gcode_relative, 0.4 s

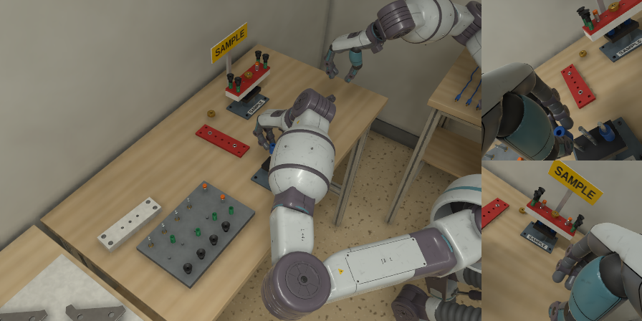R 678 -36 240, 0 0 -100, 99 15 0, 28, tips 21 34 153, 34 82 155, 9 82 154. L 672 282 159, 2 0 -100, -99 -15 -2, 10, tips 21 -40 153, 33 -70 154, 8 -73 154. Camera 92 997 1123, 47 -47 -75, -71 -71 0

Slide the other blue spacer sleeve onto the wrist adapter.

T1 G91 G1 X0.0 Y0.0 Z0.0 A0.0 B0.0 C0.0 S28.7
T2 G91 G1 X0.0 Y-0.2 Z-6.2 A0.0 B0.0 C0.0 S0.0
